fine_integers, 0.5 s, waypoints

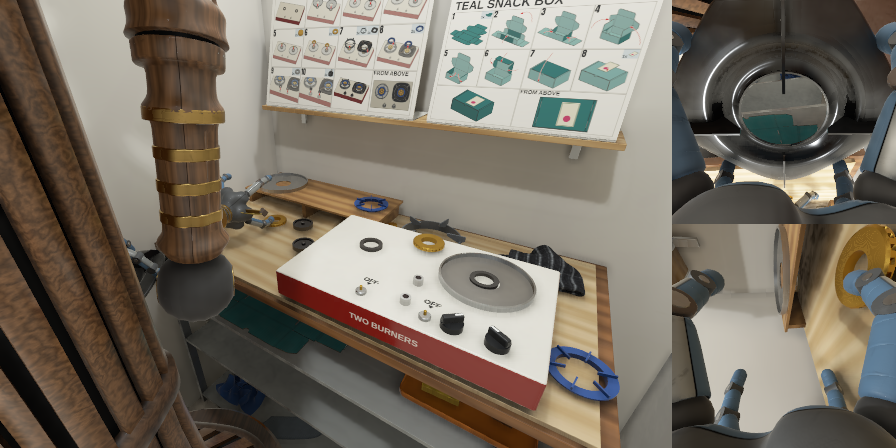R 633 -49 905, 98 -6 -16, -8 70 -71, 180, tips 0 -100 179, 100 0 178, 0 100 179, -100 0 179. L 219 166 847, 14 -10 -98, -17 98 -13, 195, tips 0 126 167, 127 0 167, 0 -127 167, -127 0 167. Base. Camera -374 -473 1362, 88 11 -47, 12 -99 -1
63324,-4927,90487,-6471,16551,-6259,18030,0,-10031,17912,9970,15,17839,5,9959,17900,-9971,-17,17914,21867,16646,84659,-2693,29916,-1726,19540,0,12638,16719,12663,29,16738,13,-12684,16747,-12680,25,16746,0,0,0

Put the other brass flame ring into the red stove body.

64347,-4987,92668,-5918,16596,-6607,19233,0,-10731,17912,11730,723,17540,4,10759,17900,-10771,-17,17914,21890,16648,84743,-2696,29928,-1737,19540,-500,8437,17820,6054,23,18043,20,-6084,17947,-6383,13,17944,7,3,3
